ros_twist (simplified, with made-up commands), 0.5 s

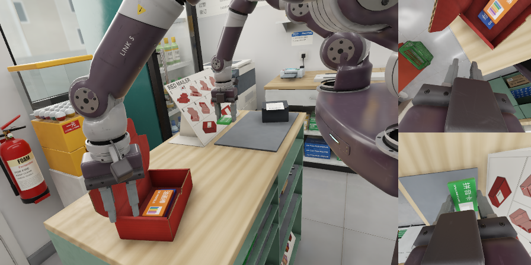R 421 -378 108, 1 -1 -100, 96 -26 2, 54. L 557 229 147, 8 0 -100, -86 -50 -7, 30. Base. Camera 304 557 432, 23 -90 -37, -97 -19 -14

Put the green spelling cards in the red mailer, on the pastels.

right_twist: {linear: {x: 0.093, y: 0.267, z: 0.002}, angular: {x: -0.01, y: -0.02, z: 0.18}}
right_gripper: {position: 0.044}
left_twist: {linear: {x: 0.000, y: 0.001, z: 0.000}, angular: {x: 0.00, y: 0.00, z: 0.00}}
left_gripper: {position: 0.030}
cmd_vel: {linear: {x: 0.000, y: 0.000}, angular: {z: 0.000}}
